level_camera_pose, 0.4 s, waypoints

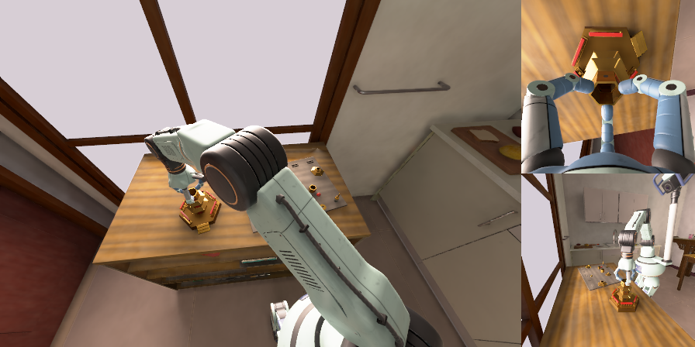R -272 577 378, 1 100 -3, -64 -1 -77, 37, tips 0 -30 132, 22 12 132, -22 11 131. Base. Head -6 50. Camera 715, 0 77 64, 100 0 0
R432644344501600497436499423037t500500500i500500500m500500500 B500500500 E500500

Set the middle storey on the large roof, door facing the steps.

R432646344501600497436498423023t500506497i494495497m506495497 E499500
